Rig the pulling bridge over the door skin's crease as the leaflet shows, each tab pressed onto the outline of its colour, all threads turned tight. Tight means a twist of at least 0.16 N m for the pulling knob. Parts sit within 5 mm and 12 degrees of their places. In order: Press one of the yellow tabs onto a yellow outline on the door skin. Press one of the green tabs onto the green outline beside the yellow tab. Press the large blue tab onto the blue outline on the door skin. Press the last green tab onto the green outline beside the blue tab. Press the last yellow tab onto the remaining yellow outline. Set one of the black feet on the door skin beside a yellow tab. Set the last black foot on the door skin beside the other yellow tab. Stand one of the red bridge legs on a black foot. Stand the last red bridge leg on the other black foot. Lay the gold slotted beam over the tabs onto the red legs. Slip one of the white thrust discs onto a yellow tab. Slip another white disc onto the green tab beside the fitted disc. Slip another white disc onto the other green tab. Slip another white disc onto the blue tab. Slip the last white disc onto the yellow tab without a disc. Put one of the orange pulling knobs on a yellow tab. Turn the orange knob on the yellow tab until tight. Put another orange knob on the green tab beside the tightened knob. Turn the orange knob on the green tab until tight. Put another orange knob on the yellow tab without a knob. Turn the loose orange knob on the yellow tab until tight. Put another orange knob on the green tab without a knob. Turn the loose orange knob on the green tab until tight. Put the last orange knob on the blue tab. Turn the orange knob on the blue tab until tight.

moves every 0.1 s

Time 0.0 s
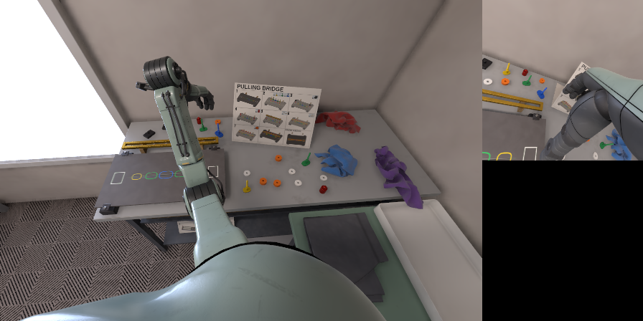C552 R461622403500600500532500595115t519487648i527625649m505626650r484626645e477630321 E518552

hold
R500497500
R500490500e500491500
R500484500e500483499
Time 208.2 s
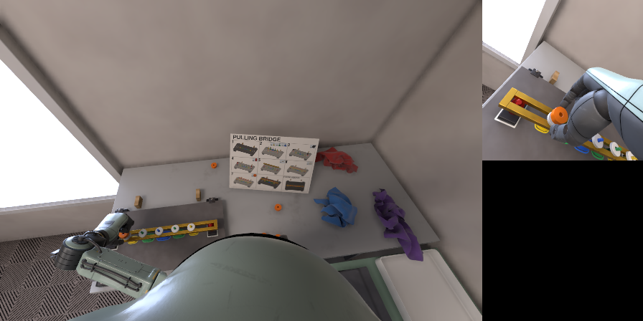C553 R385705318501600500490500599022t520528648i520585650m508552588r486548579e472661260 E510553

R500500500500465501500
R501500500501468501500
R501500501500469501500
R500500500499469501500
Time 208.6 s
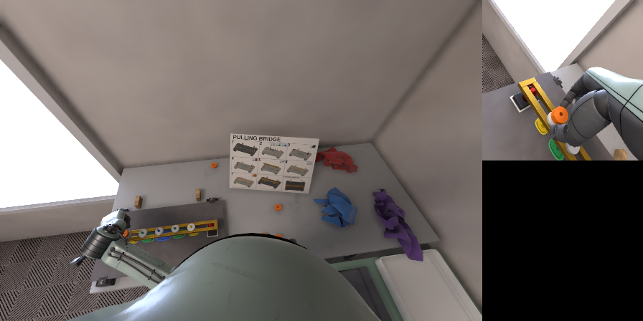C553 R385705318501600500442500581022t520527648i520585650m508552590r486548579e482664259 E510553

R500500501500470501500
R500500501500471501500
R500500500499471501500
R500500500499471501500
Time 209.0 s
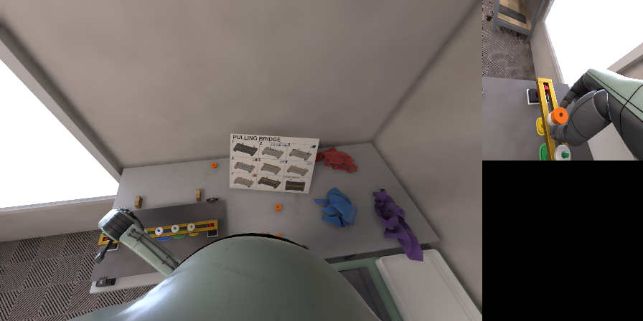C553 R385705318500600501412500547022t520527648i520585650m508552590r486548579e485664262 E510553

R500500501499471500500
R500500501499470500500
R499500500499469500500
R500500500499467500500
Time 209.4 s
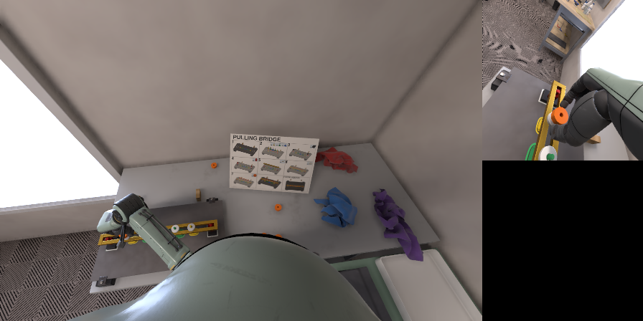C553 R385705318500600501400500502022t520527648i520585650m508552590r486548579e481662268 E510553

R500500501499466500500
R500500501499465500500
R500499500499462499500
R500499500500460499500
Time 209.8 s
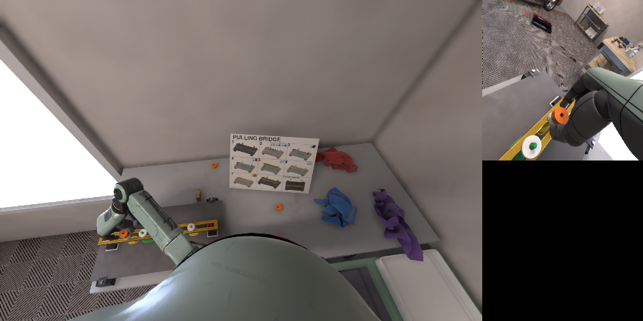C553 R385705318499600501414500449022t520527648i520585650m508552590r486548579e472656280 E510553

R499499500499464500500i500499500
R500499500499472499500t500504499i500495499m500500499
R501499500499482499500t500501500i500498500m500501500
R500499499499492499500t500503500i500496500
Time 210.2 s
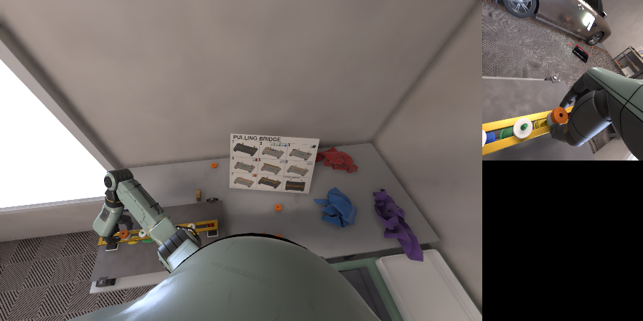C553 R385705318499600500444500417019t520529648i520582650m508552589r486548579e462649288 E510553

Rt499502501i500497501
Rt499503500i500495500
Rt500504500i501495500
Rt500503499
Rt501510498i502489497m500500498r500500498
Rt501516496i502482495m500499496r500500496
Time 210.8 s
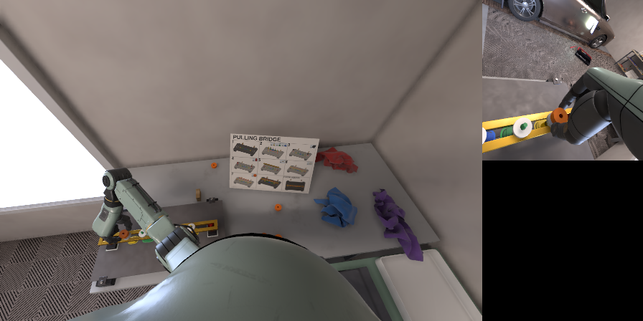C553 R385704318500600500446500416016t519531648i521579651m508553589r486548579e461648289 E510553

R501500500500506500500t502519495i503480494
R501500500500517500500t502519495m500500496r500500496
R501500501501528500500m500500496r500500497
R501500500501535500500m500500496r500500497
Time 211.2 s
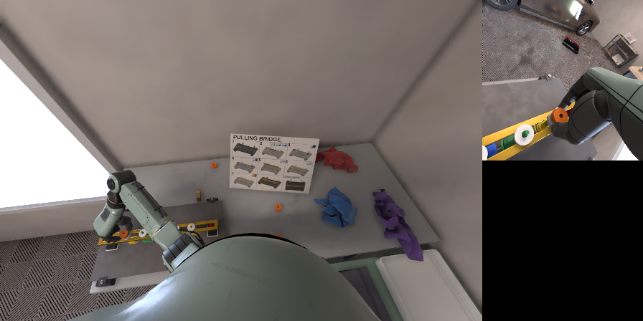C553 R385705318500600500427500432014t519533648i521578650m508553584r486548574e467653284 E510553

R501500500500539501500m500500496r500501497
R501501500500539501500
R501500500500536500500t504519495m500500496r500501497
R501500500501535500500
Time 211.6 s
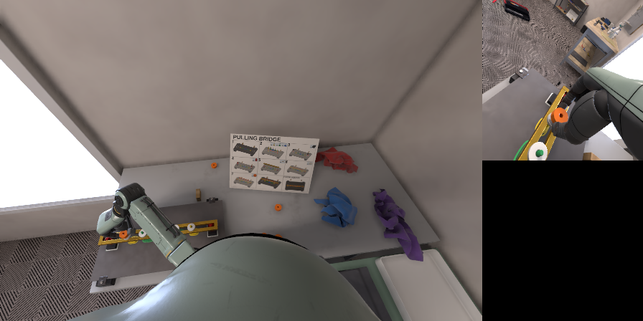C553 R385705318500600499401500484013t518533648i521578650m508553580r486549571e478661273 E510553

R501501500501534500500m500501497r500501497
R501500499501532500500
R501500499501530500500
R501501500501530500500m500501499r500502499
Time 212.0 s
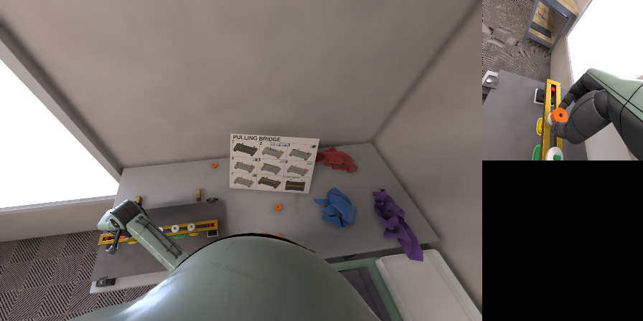C553 R385705318500600500406500533014t519533648i521578650m508553577r486550568e484664264 E510553

R501501499501530500500
R501500499500530500500
R501500499500529500500
R501501499501530499500
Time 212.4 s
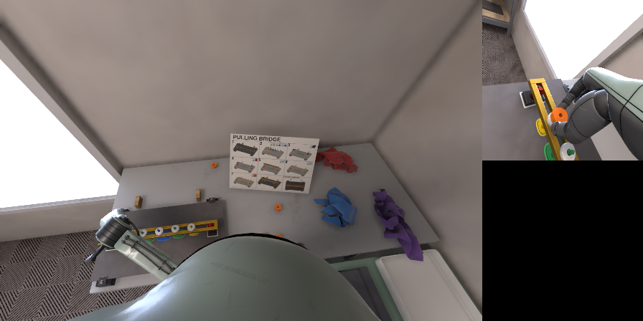C553 R385705318499600500430499571014t519533648i521578650m508554576r486552567e485665260 E510553

R501501499500531499500
R501500499500532499500
R500501499500532499500
R500501499500534499500
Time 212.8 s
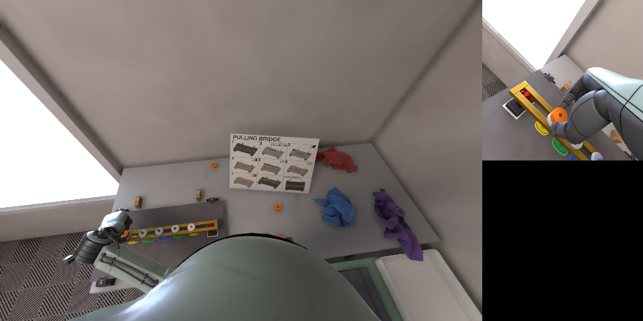C553 R385705318499600500472500596014t520533648i521578650m508554576r486552567e478663259 E510553

R500500498500537499500
R500501498500538499500
R500501499499539499500
R500500499499541498500
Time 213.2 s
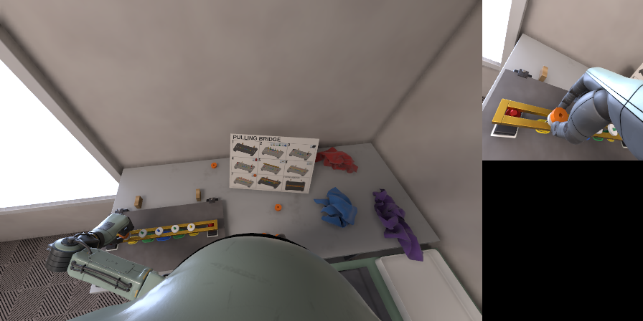C553 R385705318498600501522500598014t520533648i521578650m508554576r486552567e463657261 E510553

R499500498499538498500t502509498i501490497
R499500499499529499500t499500500i500499500
R500500499499518499500t500499500i500501500
R500500499499508499500
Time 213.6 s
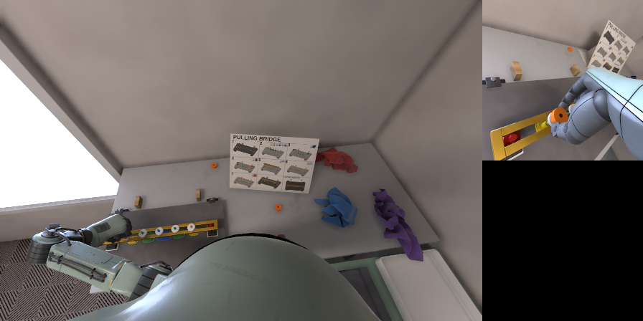C553 R385705318499600501569500573016t519532648i521580651m508554576r486552567e450649266 E510553

Rt501499500
Ri500500499
Rt500495500i499504500m500500501r500500501
Rt500495500i498506499m500499506r500498505
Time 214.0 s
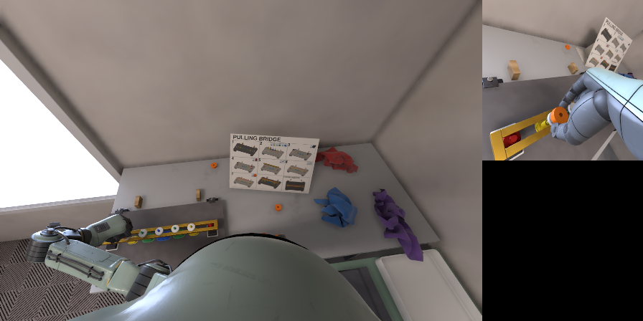C553 R385705318500600500570500572021t519529648i521583650m508554576r486552568e449648266 E510553

Rt500496500m500500507r500499506
R501499499500496500500t500499500i499501500m500500507r500499506
R501500500500486500500m499500507r500499506
R500500500500475500500m499500503r500499505
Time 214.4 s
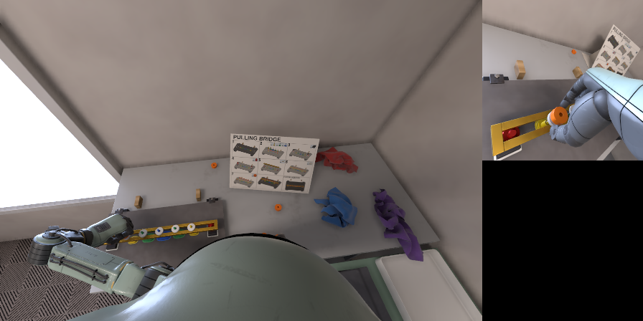C553 R385705318500600500558500581024t519527648i519586650m508553586r486550576e452650265 E510553

R501500500500466500500m500500503r500498505
R501500500500461500500m500500502
R501500500501460501500m500499503
R501500501501461501500
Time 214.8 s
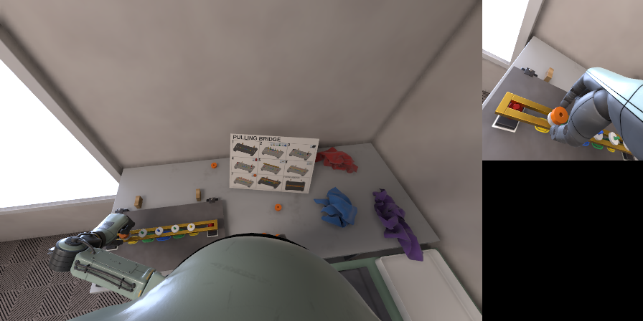C553 R385705318500600500503500600024t519527648i520586650m508553588r486548579e467659261 E510553

R501501501500462501500
R500501501500465501500m500500501
R500500500500467501500
R500500500500467501500
